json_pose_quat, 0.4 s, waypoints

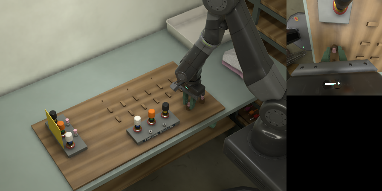R 405 101 823, 0 0 -100, 99 16 0, 25. Base. Camera -524 936 2091, 59 -39 -70, -55 -83 0
{"arm": {"position": [0.405, 0.101, 0.823], "rotation": [0.000, -0.650, -0.760, 0.000], "gripper": 0.025}, "base": [0.000, 0.000, 0.000]}

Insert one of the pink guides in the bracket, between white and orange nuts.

{"arm": {"position": [0.405, 0.100, 0.822], "rotation": [0.001, -0.652, -0.759, 0.000], "gripper": 0.009}, "base": [0.000, -0.001, 0.000]}
